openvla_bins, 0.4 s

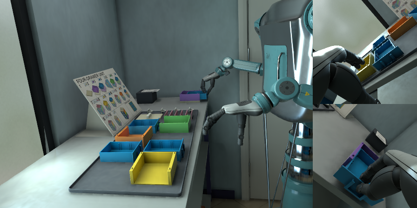R 317 -72 1599, -8 96 27, -96 -15 23, 0, tips 15 41 123, 21 52 125, 9 53 125. L 208 99 792, -33 91 23, 94 33 6, 96, tips 15 12 123, 21 -106 124, 4 -106 125. Base. Camera 1184, -9 -97 -23

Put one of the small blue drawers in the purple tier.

108 131 135 129 128 130 0 128 128 128 128 128 128 128 127 127 128 128 128 128 128 128 255 128 128 128 128 128 128 128 128 128 128 128 128
